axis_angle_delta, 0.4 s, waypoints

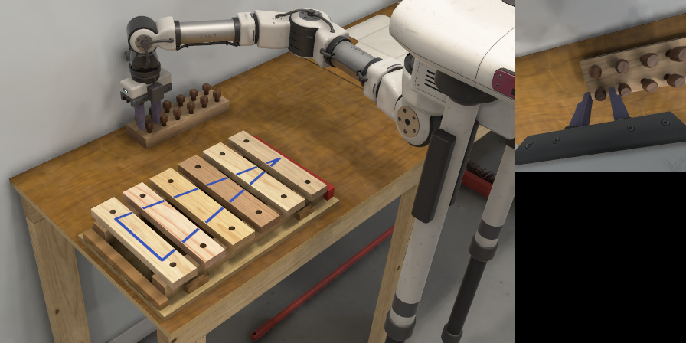R 820 237 61, 0 0 -100, 0 -100 0, 31. Base. Camera -292 1008 994, 54 -56 -63, -69 -72 4

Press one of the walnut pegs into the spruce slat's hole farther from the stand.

position: 0.0 0.0 -0.1; gripper: 0.0
base: 0.0 0.0 0.0
